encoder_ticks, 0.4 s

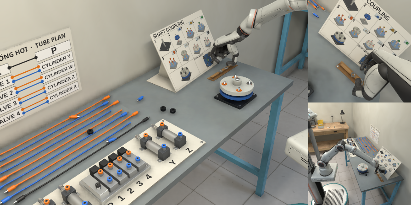R joints 9 39 84 31 37 -74, 782 -17 50, -1 0 -100, 90 43 -1, 19, tips 24 38 154, 24 95 156, 9 62 105, -14 57 94, -31 55 84. Torso joints 516. Base. Camera -411 1035 880, 73 -39 -56, -50 -87 -4
2149,2494,3005,2402,2469,1202,19,24,38,154,24,95,156,9,62,105,-14,57,94,-31,55,84,516,0,0,2048

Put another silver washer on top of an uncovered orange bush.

2145,2499,3004,2419,2460,1190,20,24,38,154,25,95,156,9,62,106,-14,57,93,-30,55,84,516,0,0,2048
